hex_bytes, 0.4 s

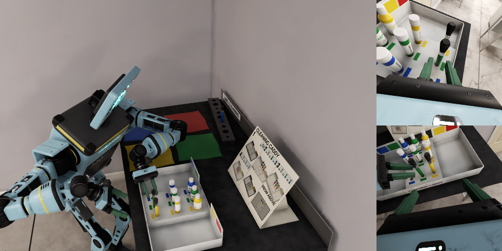R -291 1063 1085, 76 63 13, 17 0 -99, 110. L -188 1118 1213, 35 57 -74, -90 1 -43, 31. Base. Camera 1216, -1 53 85, 100 2 0

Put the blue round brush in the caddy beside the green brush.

8008008008008008000008EA7804F68388087DBB8B800800800
